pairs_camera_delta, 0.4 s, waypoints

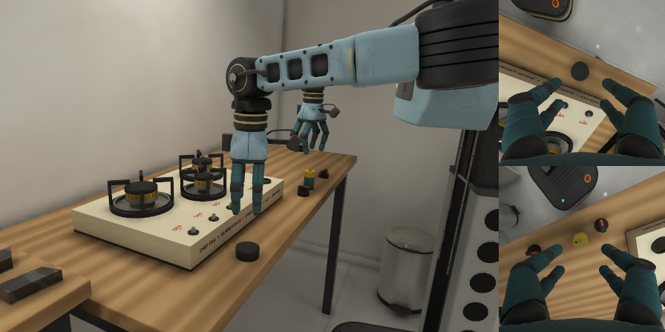R 181 -57 1046, -3 96 27, -75 16 -64, 54, tips 18 -35 131, 19 35 131, -19 35 131, -19 -35 131. L -3 62 649, -3 96 28, -6 28 -96, 56, tips 18 36 131, 19 -36 131, -19 -37 131, -19 36 131. Base. Camera 361, 3 -96 -28

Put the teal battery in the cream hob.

R: position x=-5 y=+16 z=+10 rotation rx=+0.4 ry=-0.6 rz=+0.2 grip=-4 thumb thumb_x=+0 thumb_y=+2 thumb_z=+0 index index_x=+0 index_y=-2 index_z=+0 middle middle_x=+0 middle_y=-2 middle_z=+0 ring ring_x=+0 ring_y=+2 ring_z=+0 | L: position x=-3 y=+47 z=+16 rotation rx=+0.1 ry=+0.0 rz=+0.1 grip=+1 thumb thumb_x=+0 thumb_y=+1 thumb_z=+0 index index_x=+0 index_y=+0 index_z=+0 middle middle_x=+0 middle_y=+0 middle_z=+0 ring ring_x=+0 ring_y=+0 ring_z=+0 | base forward=+0 left=+0 turn_left=+0.0
